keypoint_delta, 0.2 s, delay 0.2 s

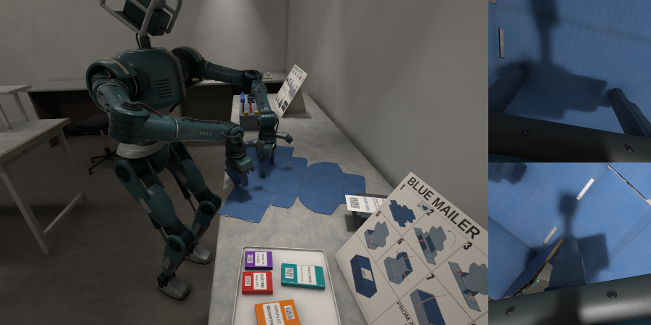R -16 506 789, 16 98 13, 51 3 -86, 0. L 78 536 940, 1 100 -1, -37 0 -93, 110. Base. Camera 551, -2 47 88, 100 4 0

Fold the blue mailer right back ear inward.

R520496478507501486497501482 L499513502496500496501500504 B500500500
